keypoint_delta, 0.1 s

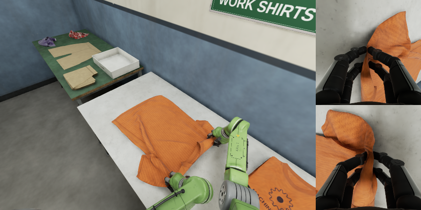R 332 782 468, -14 94 31, 64 32 -70, 0, tips 19 -3 147, 18 11 147, -18 5 146, -18 -5 148. L 62 782 228, -31 88 35, -59 -47 66, 0, tips 18 5 148, 18 -10 148, -18 -6 148, -18 5 146. Base. Head 0 46. Camera 831, 0 72 70, 100 0 0

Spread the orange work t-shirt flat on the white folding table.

R507512496500503493500502493t500532477i500453465m500458466r500545463 L507514492500499500500499500t500464475i500549461m500547461r500457465 B500500500
